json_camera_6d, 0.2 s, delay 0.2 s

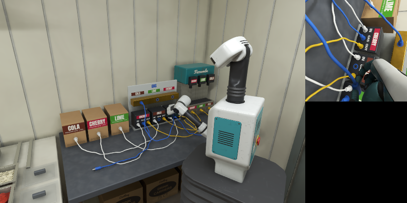R 162 109 1464, 29 42 86, -96 11 27, 4, tips 18 33 106, 20 59 108, 6 45 63, -10 43 56, -22 42 51. Base. Camera 753, 0 -94 -35
{"arm": {"position": [0.162, 0.109, 1.464], "rotation": [-0.018, 0.903, -0.430, -0.958, 0.108, 0.266], "gripper": 0.004, "thumb": [0.018, 0.033, 0.106], "index": [0.020, 0.059, 0.108], "middle": [0.006, 0.045, 0.063], "ring": [-0.010, 0.043, 0.056], "little": [-0.022, 0.042, 0.051]}, "base": [0.000, 0.000, 0.000]}

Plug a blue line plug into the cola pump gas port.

{"arm": {"position": [0.123, 0.126, 1.500], "rotation": [0.183, 0.877, -0.444, -0.982, 0.184, -0.043], "gripper": 0.000, "thumb": [0.019, 0.048, 0.098], "index": [0.021, 0.044, 0.098], "middle": [0.006, 0.045, 0.063], "ring": [-0.011, 0.042, 0.056], "little": [-0.021, 0.041, 0.051]}, "base": [0.000, 0.000, 0.000]}
